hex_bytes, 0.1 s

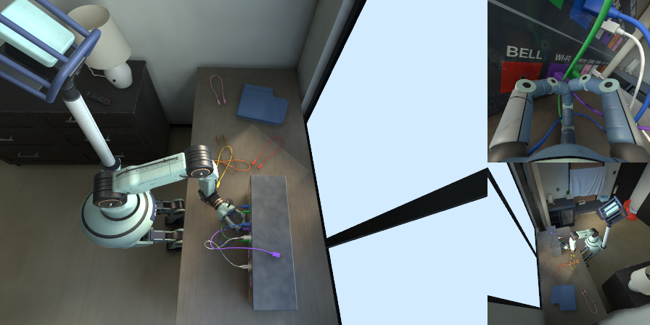R 45 1144 217, 69 -1 -72, -72 7 -69, 0, tips 0 -6 130, 9 2 135, -8 3 134. Base. Camera 1208, 4 89 45, 100 -5 0

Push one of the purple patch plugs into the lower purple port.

7FE7F480A800800800DB8800800800800800800800800800800800800
